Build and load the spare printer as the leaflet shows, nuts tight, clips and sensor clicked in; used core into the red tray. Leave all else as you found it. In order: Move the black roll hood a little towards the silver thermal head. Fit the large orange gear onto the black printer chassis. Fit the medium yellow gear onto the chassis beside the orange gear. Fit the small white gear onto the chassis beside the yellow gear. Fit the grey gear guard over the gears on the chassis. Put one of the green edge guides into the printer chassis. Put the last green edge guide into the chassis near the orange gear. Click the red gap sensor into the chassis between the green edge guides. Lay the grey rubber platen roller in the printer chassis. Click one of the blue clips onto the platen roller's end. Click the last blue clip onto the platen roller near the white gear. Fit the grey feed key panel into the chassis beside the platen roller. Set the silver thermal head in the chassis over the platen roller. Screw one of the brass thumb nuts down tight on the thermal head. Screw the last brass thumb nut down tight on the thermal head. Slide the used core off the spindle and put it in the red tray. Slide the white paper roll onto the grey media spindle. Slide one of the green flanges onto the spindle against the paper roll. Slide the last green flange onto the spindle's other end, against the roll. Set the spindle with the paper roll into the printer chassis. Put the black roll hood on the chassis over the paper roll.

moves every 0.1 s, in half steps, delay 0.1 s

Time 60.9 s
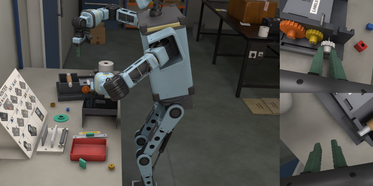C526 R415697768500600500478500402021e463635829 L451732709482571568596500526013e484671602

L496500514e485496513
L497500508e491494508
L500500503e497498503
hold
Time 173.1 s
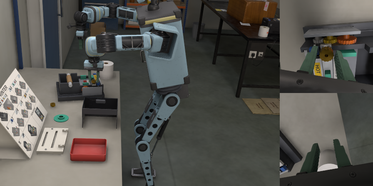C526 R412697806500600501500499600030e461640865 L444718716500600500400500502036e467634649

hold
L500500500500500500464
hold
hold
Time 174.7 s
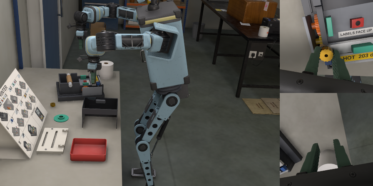C526 R412697806500600500500500600030e461640865 L444718717500600500523500597025e466632650

L502500499502618499500e500496503
L500500497502618499500
L500500497500618500500
L500500497499616498500e498496504
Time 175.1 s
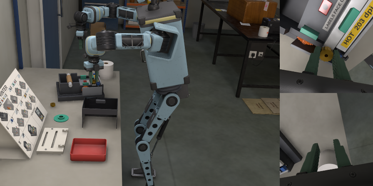C526 R412697806500600500500500600030e461640865 L444718717500600500590500544025e466631650

L499500498499616498500
L499500498500618500500e498494504
L499500498500618500500
L499502498500618500500
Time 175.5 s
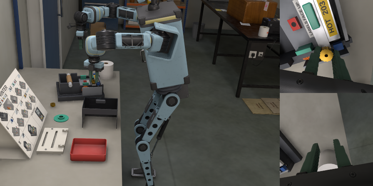C526 R412697806500600501500499600030e461640865 L444718717500600500591500459025e466631651

L499502498500618500500e500496500
L499502498500618500500
L499502498500618500500
L499502498500618500500e500496503
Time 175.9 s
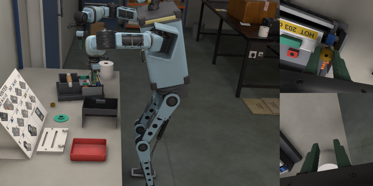C526 R412697806500600501500499600030e461640865 L444718717500600500527500404025e466630651

L499502498500618500500
L499502498500618500500
L499502498500618500500e498498501
L499502498500610497500
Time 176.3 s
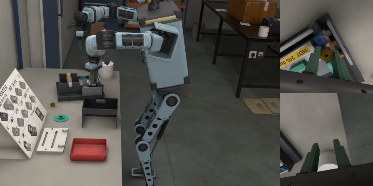C526 R412697806500600501500499600030e461640865 L444718716499600500434500425025e466629651

L500502500499568498500
L500502500500524500500
hold
hold
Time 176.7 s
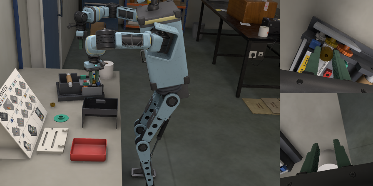C526 R412697806500600501500499600030e461640865 L444718716500600500414500448025e466630651

L500502500500500500511
hold
hold
hold
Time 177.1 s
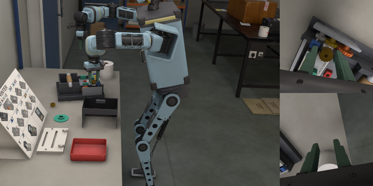C526 R412697806500600501500499600030e461640865 L444718716500600500414500449036e466630651

L500498500500492500500
L500498500500452500500
L498500501500408500500e500498503
L498502501500386500500
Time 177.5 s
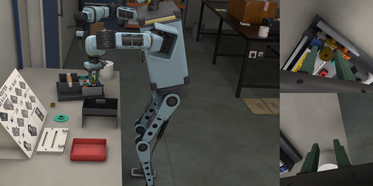C526 R412697806500600501500499600030e461640865 L444718716500600500429500429036e466630651

L498500501498382501500
L502502499498382501500e500502500
L500498500501382502500
L498498501500382500500e500498500
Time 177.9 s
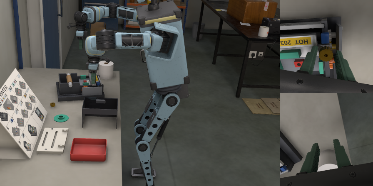C526 R412697806500600501500499600030e461640865 L444718716500600500509500400036e466630651

L500502500500382500500
L500500500498382501500
L500500500498382501500e500500500
L500500500500382500500
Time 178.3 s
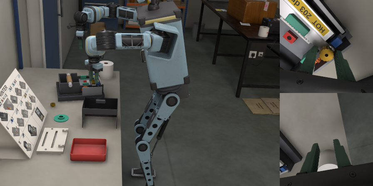C526 R412697806500600501500499600030e461640865 L444718716500600500583500444036e466631650

L500500500500382500500e500500500
L499500498500382500500
L499500498500382500500e500500500
L500500500500382500500
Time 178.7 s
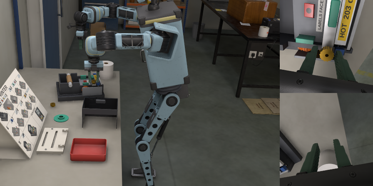C526 R412697806500600501500499600030e461640865 L444718716500600500596500528036e466631650

L500500500500382500500
L502500499500382500500e500502500
L502500499500382500500
L500500500500384500500
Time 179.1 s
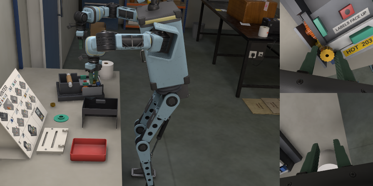C526 R412697806500600501500499600030e461640865 L444718716500600500529500596036e466632650

L500500500500384500500e500502500
L500500500498382501500
L501500502498382501500
L501500502500382500500e500502500
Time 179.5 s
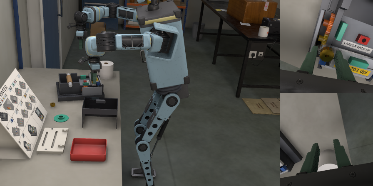C526 R412697806500600501500499600030e461640865 L444718716500600500445500583036e466633650

L500500500500382500500
L500500500500382500500e502500499
L502502499500390500500
L500500500500430500500
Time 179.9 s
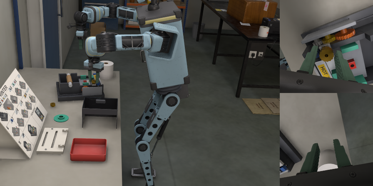C526 R412697806500600501500499600030e461640865 L444718716500600500402500522036e467633650

hold
hold
hold
L500500500500500500464
hold
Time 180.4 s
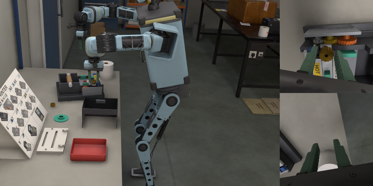C526 R412697806500600501500499600030e461640865 L444718716500600500400500502036e467634649

hold
hold
L500500500500526500500
L500500500500574500500e498494501
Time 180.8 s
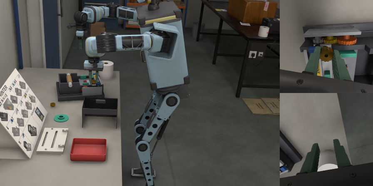C526 R412697806500600501500499600030e461640865 L444718716500600500400500501025e467634649

L500500500500606500500
L500500500500616500500e498494501
L500500500500618500500
L500500500502618499500e501494502
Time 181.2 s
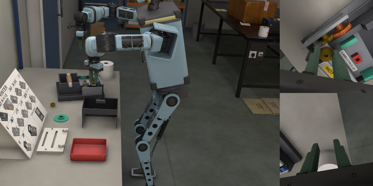C526 R412697806500600501500499600030e461640865 L444718716500600500423500564025e466633650

L500500500502618499500
L500500500500618500500
L500500500500618500500e498496501
L500500500500618500500
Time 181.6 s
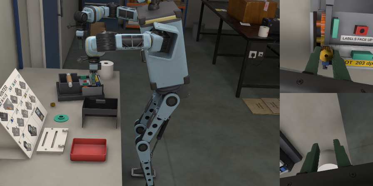C526 R412697806500600501500499600030e461640865 L444718716500600500512500599025e466632650

L500500500502618499500e498494501
L499500498502618499500
L499500498500618500500
L499500498500618500500e500496503
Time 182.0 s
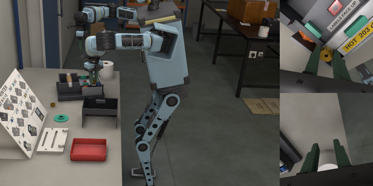C526 R412697806500600501500499600030e461640865 L444718717500600500578500563025e466631650

L499500498500618500500
L499500498500618500500
L499500498500618500500e500496503
L499500498500618500500
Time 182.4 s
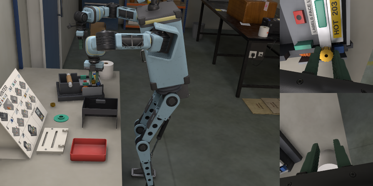C526 R412697806500600500500499600030e461640865 L444718717500600500598500480025e466631650

L499500498500618500500e500494503
L499500498499618498500
L499500498499618498500
L499500498500618500500e498496501
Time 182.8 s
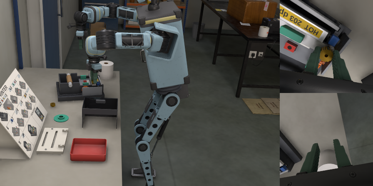C526 R412697806500600501500499600030e461640865 L444718717500600500547500412025e466630651

L499500498500618500500
L499500498500618500500e500496503
L499500498500618500500
L499500498502618499500e500496503
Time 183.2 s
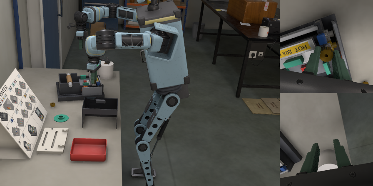C526 R412697806500600501500499600030e461640865 L444718716500600500462500408025e466630651

L500500500502592499500
L500500500500544500500
hold
hold
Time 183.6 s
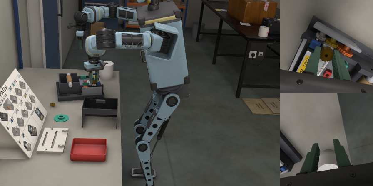C526 R412697806500600501500499600030e461640865 L444718716500600500415500448025e466629651

L500500500500500500511
hold
hold
hold
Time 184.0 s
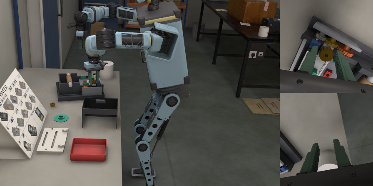C526 R412697806500600501500499600030e461640865 L444718716500600500414500448036e466629651

L500500500500492500500
L500500500500452500500
L500500500500408500500e500500500
L500500500500386500500
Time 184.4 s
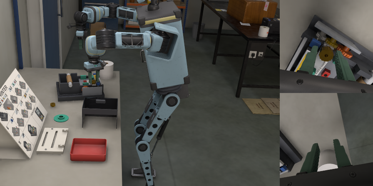C526 R412697806500600501500499600030e461640865 L444718716500600500423500436036e466630651

L500500500500382500500
L500500500500382500500e500502500
L498500501498382501500
L498500501498382501500e498498504
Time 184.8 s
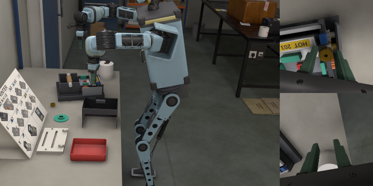C526 R412697806500600501500499600030e461640865 L444718716500600500498500400036e466630651

L500502500500382500500
L500500500500382500500
L500500500500382500500e500502500
L500498500500382500500
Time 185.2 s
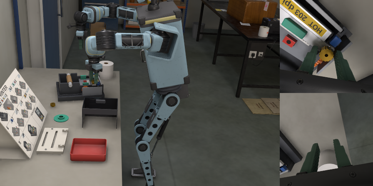C526 R412697806500600501500499600030e461640865 L444718716500600500576500435036e466631651

L500500500500382500500e500498500
L500502500500380500500
L499500498498390501500
L499498498500432500500
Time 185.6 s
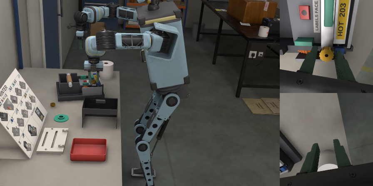C526 R412697806500600501500499600030e461640865 L444718716500600500598500518036e466631650

L500500500500474500500
hold
hold
L500500500500502500464
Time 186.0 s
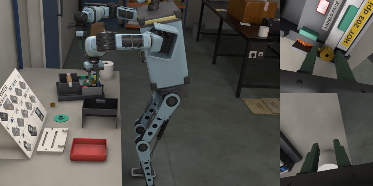C526 R412697806500600501500499600030e461640865 L444718716500600500588500548036e466632650

hold
hold
hold
L499500498500506500500
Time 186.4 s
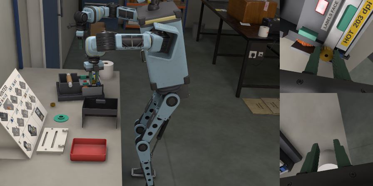C526 R412697806500600501500499600030e461640865 L444718716500600500588500547025e466632650

L499500498500544500500e498492504
L499500498500584500500
L499500498500604500500
L499500498500608500500e500496503
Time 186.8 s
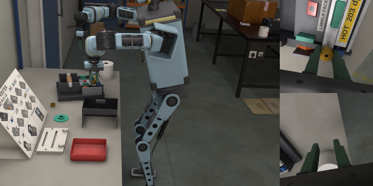C526 R412697806500600501500499600030e461640865 L444718717500600500598500517025e466631650

L500500500500606500500
L500500500500606500500
L500500500500608500500e500496500
L500500500500608500500
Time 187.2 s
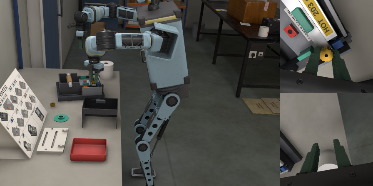C526 R412697806500600501500499600030e461640865 L444718717500600500581500442025e466631651

L500500500499606498500
L500500500499606498500e498496504
L500500500500606497500
L502500499502608499500e500494500
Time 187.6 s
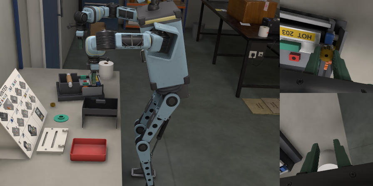C526 R412697806500600501500499600030e461640865 L444718716499600500515500401025e466630651

L500500497500608500500
L500500497500608500500
L499498498500608500500e501496502
L499500498500602500500
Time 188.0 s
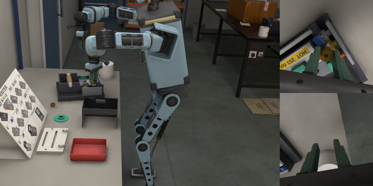C526 R412697806500600500500500600030e461640865 L444718716500600500440500420025e466630651

L499500498500566500500
hold
hold
L500500500
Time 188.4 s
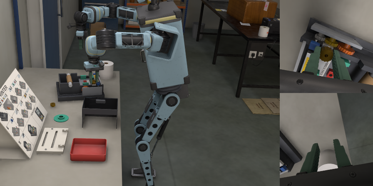C526 R412697806500600501500499600030e461640865 L444718716500600500410500457025e466630651

L500500500500500500511
hold
hold
hold
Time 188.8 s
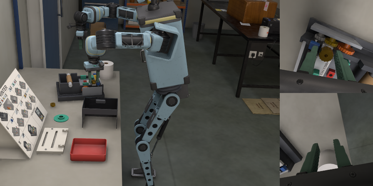C526 R412697806500600501500499600030e461640865 L444718716500600500409500458036e466630651

L500500500500496500500
L500500500500474500500
L500500500500456500500
L500500500500466500500
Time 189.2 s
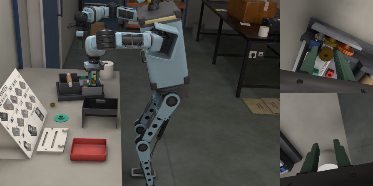C526 R412697806500600501500499600030e461640865 L444718716500600500413500450036e466630651

hold
hold
L500500500500500500464
hold
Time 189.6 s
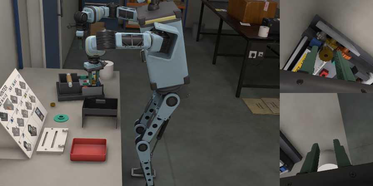C526 R412697806500600501500499600030e461640865 L444718716500600500422500438036e466630651

hold
hold
L500500500500506500500e498492504
L500500500500526500500
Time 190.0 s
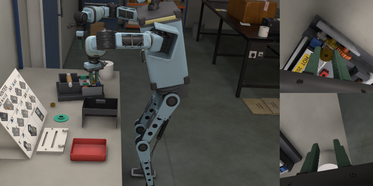C526 R412697806500600501500499600030e461640865 L444718716500600500422500438025e466630651

L500500500500544500500
L500500500500534500500
hold
hold
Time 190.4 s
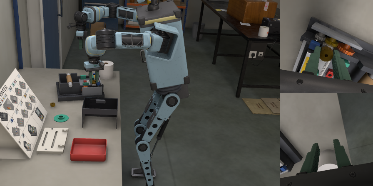C526 R412697806500600501500499600030e461640865 L444718716500600500410500456025e466630651

L500500500500502500511
hold
L500500500500500500500
hold
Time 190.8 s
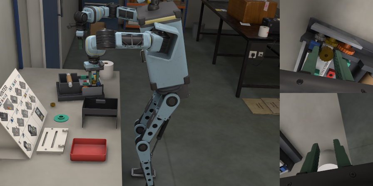C526 R412697806500600501500499600030e461640865 L444718716500600500409500458036e466630651

L500494500
L499468498500496500500
L496442495500486500500
L487442490500458500500e513464491
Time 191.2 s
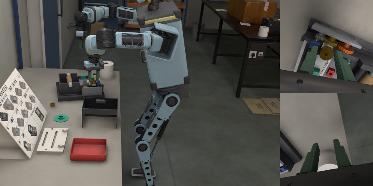C526 R412697806500600501500499600030e461640865 L444715716500600500410500456036e467628650

L479460484500430500500e512472492
L473478484500416500500e508488494
L473490484500414500500e505494496
L473498481499414498500e502496499
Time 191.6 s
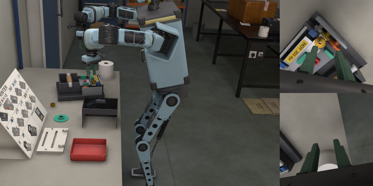C526 R412697806500600500500500600030e461640865 L440706713500600500438500421036e469623648

L473500481498414501500e502496499
L474500482498414501500e502498499
L474500482500416500500e502498499
L474500482500414500500e502498499
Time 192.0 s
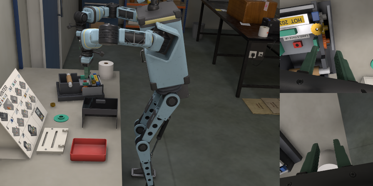C526 R412697806500600501500499600030e461640865 L434706710500600500498500400036e470622648

L474502482500414500500e500498500
L474500482498414501500e500496503
L474500482498414501500e500498503
L473498481500414500500e500496503
